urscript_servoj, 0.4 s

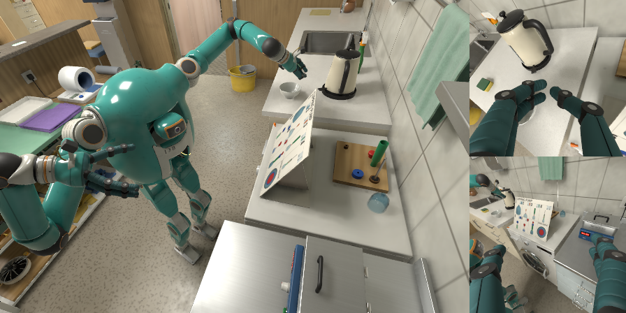R joints 28 55 47 131 -69 93 -87, 330 -278 372, 54 76 -37, 80 -60 -6, 126, tips 0 -75 146, 12 74 147, -12 74 147. L joints 63 108 -47 118 -121 90 -27, 428 569 275, 38 66 -65, 60 -71 -38, 4, tips 0 12 145, 12 -9 146, -12 -10 146. Torso joints 479. Base. Camera 788 -442 777, -45 56 -70, 82 57 -7
servoj([0.4946, 0.9521, 0.8259, 2.2833, -1.2021, 1.6257, -1.5214]) # right
rq_move(0) # right
set_thumb([0.000, -0.075, 0.146]) # right
set_index([0.012, 0.074, 0.147]) # right
set_middle([-0.012, 0.074, 0.147]) # right
servoj([1.0929, 1.8768, -0.8157, 2.0654, -2.1199, 1.5647, -0.4648]) # left
rq_move(246) # left
set_thumb([0.000, 0.012, 0.145]) # left
set_index([0.012, -0.009, 0.146]) # left
set_middle([-0.012, -0.010, 0.146]) # left
set_torso([0.479])
set_base([0.000, 0.000, 0.0000])

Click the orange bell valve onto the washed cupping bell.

servoj([1.0737, 1.9158, -0.8070, 2.1095, -1.8124, 1.6664, -0.0844]) # left
rq_move(210) # left
set_thumb([0.000, 0.020, 0.146]) # left
set_index([0.012, -0.019, 0.147]) # left
set_middle([-0.012, -0.019, 0.147]) # left
